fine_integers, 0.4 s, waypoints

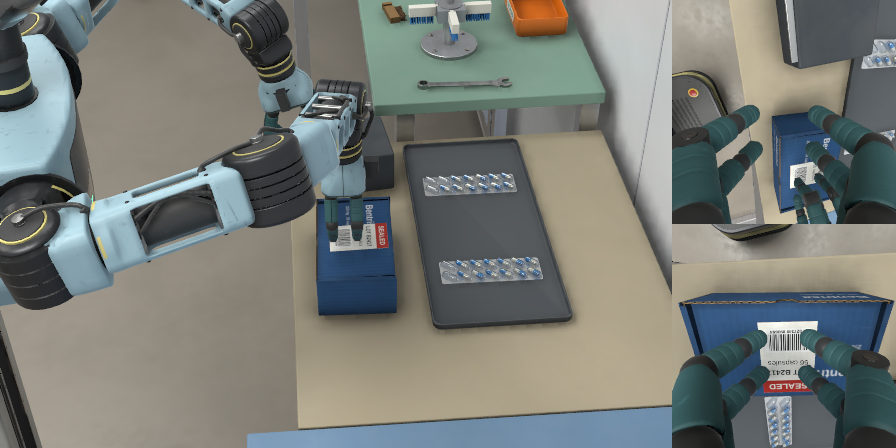R 484 46 901, 0 2 -100, 20 98 2, 26, tips 18 -22 131, 19 21 131, -19 21 131, -19 -22 131. L 457 212 948, 25 -7 -96, 95 -19 26, 40, tips 19 28 131, 19 -28 131, -19 -28 131, -19 28 131. Base. Camera 227 -1233 1961, 15 76 -63, 98 -21 -3
48376,4633,90145,3130,31251,279,2646,1816,-2156,13099,1857,2109,13104,-1857,2088,13101,-1857,-2152,13072,45747,21222,94837,22630,18426,2321,3977,1863,2774,13143,1857,-2823,13137,-1857,-2777,13148,-1857,2831,13142,0,0,0

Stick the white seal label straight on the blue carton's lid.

47580,-3984,94974,3084,30708,4139,4008,1815,-2797,13099,1857,2799,13103,-1857,2776,13097,-1857,-2797,13071,45731,21097,94885,22637,18429,2341,3981,1863,2779,13140,1857,-2830,13131,-1857,-2783,13142,-1857,2834,13174,14,6,-1
